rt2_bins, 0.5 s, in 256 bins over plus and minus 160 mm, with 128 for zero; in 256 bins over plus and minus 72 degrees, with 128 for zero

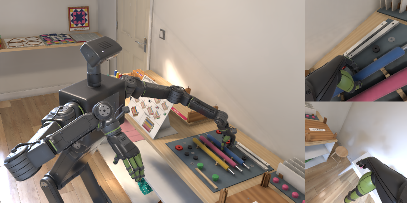R 402 -269 1171, 0 0 -100, 100 -8 0, 96, tips 15 -12 123, 21 106 124, 4 106 125, -13 107 122, -28 104 102. L 533 569 833, -9 -16 -98, -49 -85 18, 23, tips 15 -25 124, 24 -62 125, 7 -63 125, -10 -40 59, -21 -40 54. Base. Camera 881 -981 1857, -44 78 -44, 86 51 6

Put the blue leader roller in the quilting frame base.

0 128 128 128 128 128 128 0 128 128 128 128 128 128 128 128 128 128 128 128 128 128 128 129 128 143 128 128 128 234 128 127 128 128 128 128 128 128 128 128 127 126 128 127 126 128 128 128
